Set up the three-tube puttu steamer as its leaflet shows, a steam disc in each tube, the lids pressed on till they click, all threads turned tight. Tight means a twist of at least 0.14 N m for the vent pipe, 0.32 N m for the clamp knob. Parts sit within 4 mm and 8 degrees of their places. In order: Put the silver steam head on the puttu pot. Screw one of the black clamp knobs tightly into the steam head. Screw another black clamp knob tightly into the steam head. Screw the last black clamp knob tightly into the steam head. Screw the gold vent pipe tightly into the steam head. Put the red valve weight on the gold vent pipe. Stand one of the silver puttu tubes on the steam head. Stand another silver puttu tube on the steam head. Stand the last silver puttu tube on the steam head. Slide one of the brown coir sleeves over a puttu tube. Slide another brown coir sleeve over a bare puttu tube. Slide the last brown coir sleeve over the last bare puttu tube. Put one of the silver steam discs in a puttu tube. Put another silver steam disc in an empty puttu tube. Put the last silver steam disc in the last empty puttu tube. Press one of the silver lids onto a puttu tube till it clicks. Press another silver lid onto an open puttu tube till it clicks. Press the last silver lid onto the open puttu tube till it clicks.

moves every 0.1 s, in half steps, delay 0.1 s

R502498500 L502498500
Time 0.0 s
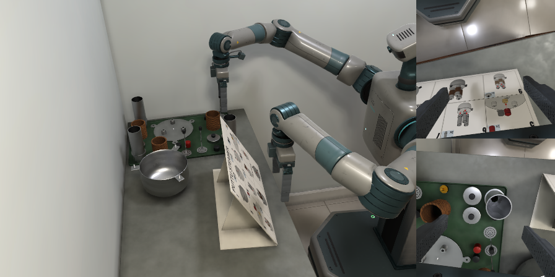C535 R507708605500600500506500400128e573653658 L550718484500600500506500400128e601663417

R502496502 L502496500
R502488502e495492494 L502488500e496490502
R502474502e496480496 L502474502e496478502
R502460500e496464496 L502460502e496462502
R504446500e496452496 L502446502e496450502
R504436500e497442494 L502436502e496442502
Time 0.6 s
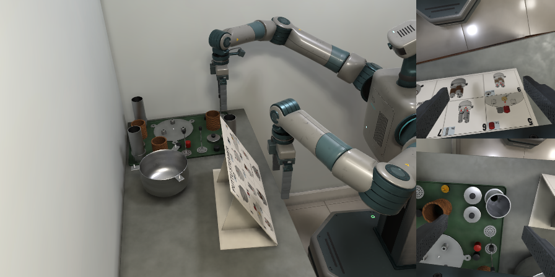C535 R507704605500600500506500400128e573650658 L550714484500600500506500400128e601660417

R502424502e497436492 L502424500e496436504
R502424502e497436492 L502424500e496436504
R502430502e497438492 L502428500e496438504
R502436500e497442494 L502436502e496442504
R502442500e495446494 L502442502e496444502
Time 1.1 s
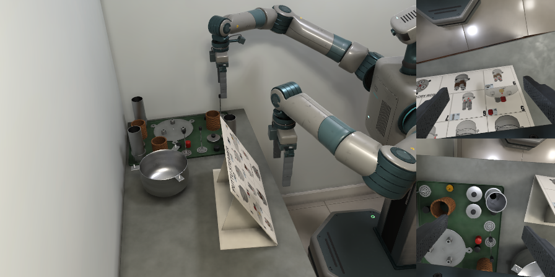C535 R507690605500600500506500400128e573637657 L550700484500600500506500400128e601648417

R502442500e495446494 L502442502e496444502
R502440502e495446494 L502440502e496444502
R502438502e497444494 L502438500e496444502
R502440502e495446494 L502442500e496444502
R502440500e495444494 L502440500e496442502
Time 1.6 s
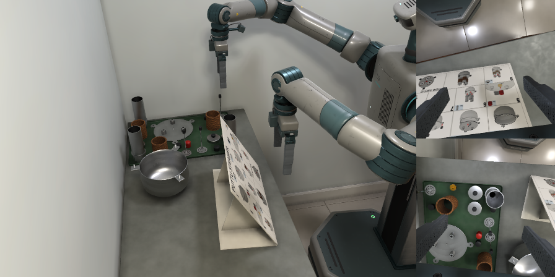C535 R507679605500600500506500400128e573626657 L550689484500600500506500400128e601636417

R504442500e495444494 L502440502e496442502
R502440500e495444494 L502438502e496442502
R504440502e495444494 L502440502e496442502
R502438502e495444494 L504440502e496444502
R502440502e495444494 L504440500e496444502
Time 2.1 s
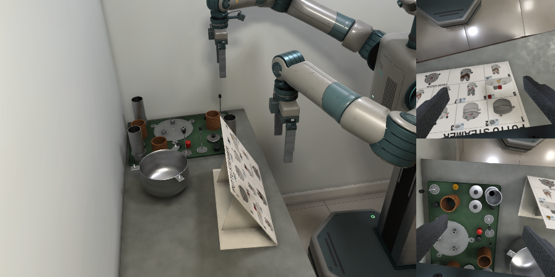C535 R507667605500600500506500400128e573614657 L550677484500600500506500400128e601625417

R502442502e495444494 L502442500e496444502
R502448500e496448496 L502448500e496446502
R504460500e496458496 L502460502e496456502
R504474500e496474496 L502474502
hold
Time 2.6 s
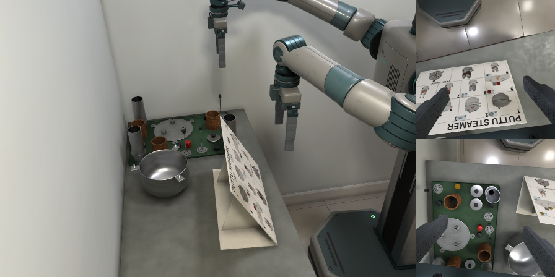C535 R507657605500600500506500400128e573603658 L550667484500600500506500400128e601614417

hold
hold
hold
hold
B502501504
B508504514
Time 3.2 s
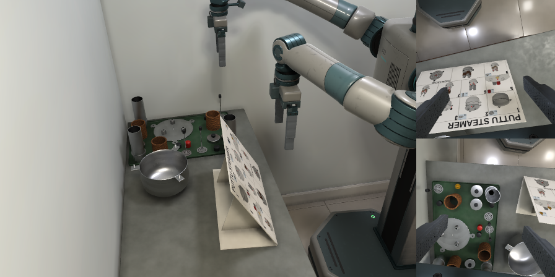C535 R507657605500600500506500400128e573601658 L550667484500600500506500400128e601612417

B517508529
R497500494 B526512543
B532516555
B538519565
B542522573
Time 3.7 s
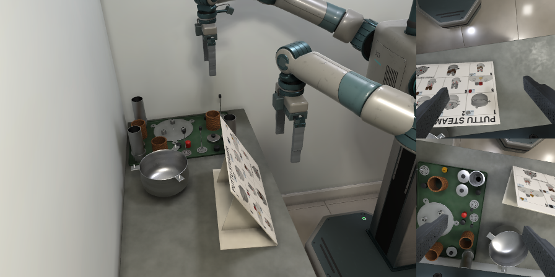C535 R493657580500600500517500401128e553601639 L550666464500600500517500401128e608612403

B544523577
B543523578
B542523576
B540521571
B536518563
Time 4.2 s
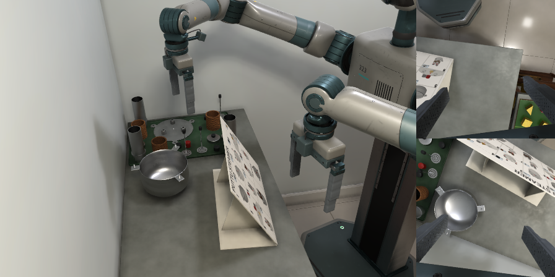C535 R474657521500600500540500408128e515601588 L557667422500600500540500408128e631612374

B530515552
B522511539
B514507525
hold
hold
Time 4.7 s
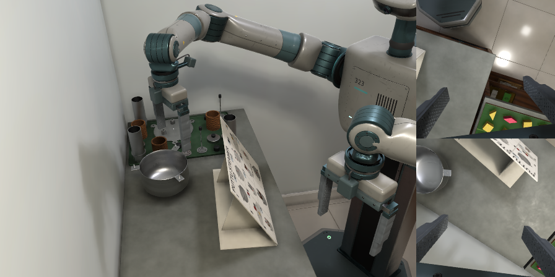C535 R470657470500600501557501418128e499601551 L571667389500600501557501418128e649612360

hold
hold
hold
hold
hold
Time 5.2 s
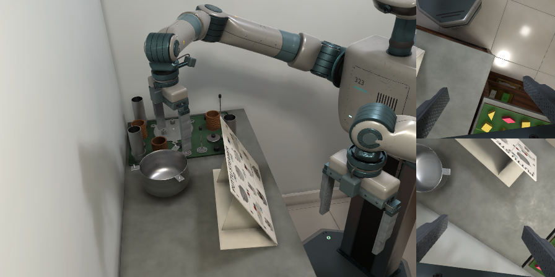C535 R470656470500600500558500418128e498601550 L571666390500600500558500418128e649612360

hold
hold
hold
hold
hold
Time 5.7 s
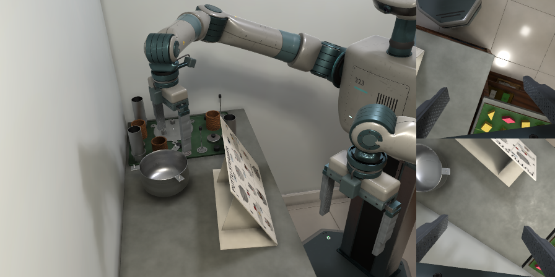C535 R470656470500600500558500418128e498601550 L571666390500600500558500418128e649612359

hold
hold
E490503
E466510
E432519
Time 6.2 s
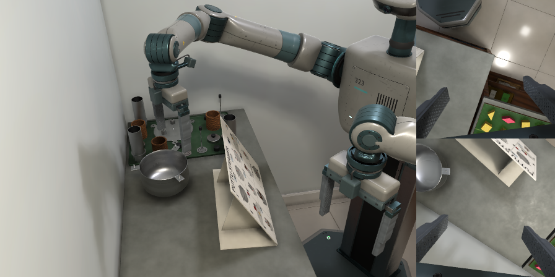C535 R470656470500600500558500418128e498601550 L571667390500600500558500418128e649612359

E399528
E379534
E376535
E392531
E424522
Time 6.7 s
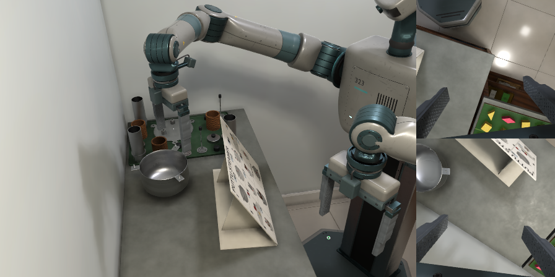C535 R470656470500600500558500418128e498601550 L571666390500600500558500418128e649612359

hold
hold
hold
hold
hold
hold
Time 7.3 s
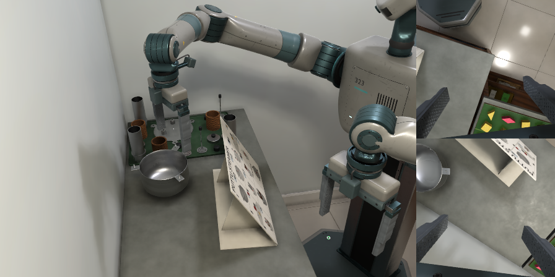C535 R470656470500600500558500418128e498601550 L571666390500600500558500418128e649612359

R502500506500500500460
R497510524500506500460
R491524547500512500460
R482542579500522500460
R478554605500528500464
R474564621500532500500
